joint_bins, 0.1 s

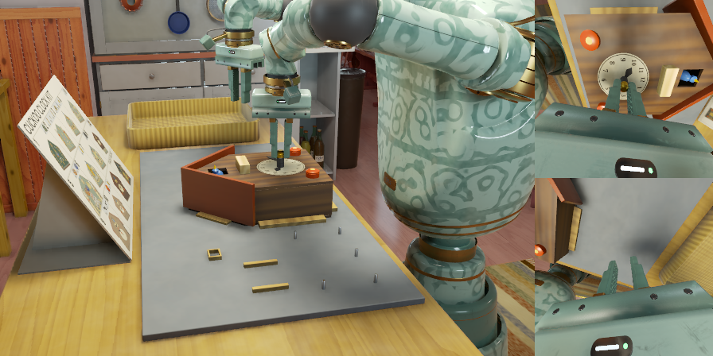R joints 112 57 -93 118 -119 115 -14, 429 -248 175, 0 -1 -100, 60 -80 1, 23. L joints 117 12 -107 109 128 -86 14, 392 1 119, 1 0 -100, 97 -24 1, 13. Torso joints 296. Base. Camera 641 1027 475, -20 -91 -36, -98 21 -1

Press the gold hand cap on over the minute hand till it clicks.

128 128 128 128 128 128 128 54 127 128 128 128 127 128 128 1 128 128 128 128
